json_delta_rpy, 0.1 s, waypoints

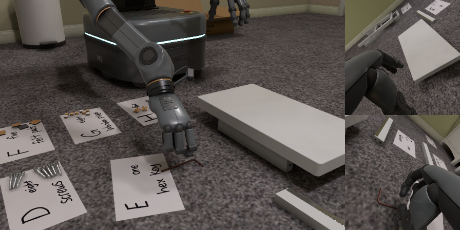R 693 -339 32, 9 -1 -100, 95 -30 9, 5, tips 17 31 108, 25 61 109, 6 44 75, -13 41 67. L 438 33 263, 0 0 -100, -100 0 0, 96, tips 17 13 122, 29 -106 123, 6 -107 125, -18 -107 121. Camera 1165 -704 403, -73 54 -42, 59 80 -1

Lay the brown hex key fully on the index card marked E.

{"right": {"position": {"x": 0.8, "y": 0.9, "z": -0.2}, "rotation": {"roll": 0.0, "pitch": -0.1, "yaw": 0.0}, "thumb": {"thumb_x": -0.3, "thumb_y": 0.3, "thumb_z": -0.1}, "index": {"index_x": 0.0, "index_y": -0.5, "index_z": 0.0}, "middle": {"middle_x": 0.0, "middle_y": 0.0, "middle_z": -0.7}, "ring": {"ring_x": -0.2, "ring_y": 0.3, "ring_z": -0.8}}, "left": {"position": {"x": 0.0, "y": 0.0, "z": -0.6}}}
